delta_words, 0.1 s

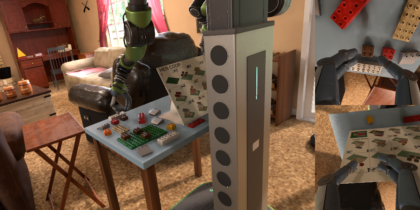R 260 171 1246, 0 100 0, -75 0 -66, 43, tips 0 -31 145, 12 29 147, -12 29 147. L -240 403 1150, 0 100 -1, -68 0 -73, 43, tips 0 31 145, 12 -29 146, -12 -29 146. Base. Camera 462, -4 33 94, 99 13 0

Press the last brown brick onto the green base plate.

R right 0 open 1t500500500i500500500m500500500 L left 1 down 8 tipaway 0t500499500i500501500m500501500 B500500500
